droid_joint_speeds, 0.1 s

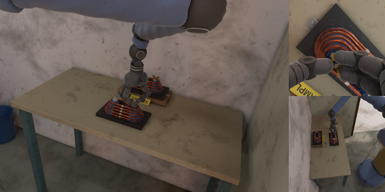R joints 68 85 -92 110 -67 -10 -1, 513 -642 95, 1 0 -100, -39 92 -1, 4, tips 0 -17 159, 15 5 159, -15 14 162. Torso joints 848. Base. Camera -435 -689 702, 86 0 -51, 5 -99 9

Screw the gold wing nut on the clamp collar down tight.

[-0.03, 0.00, 0.03, 0.00, -0.01, 0.00, 0.54, 1.00, 0.000, 0.000, 0.000, 0.000, 0.000, 0.000, 0.000, 0.015, 0.010, 0.000, 0.000, 0.000, 0.00]
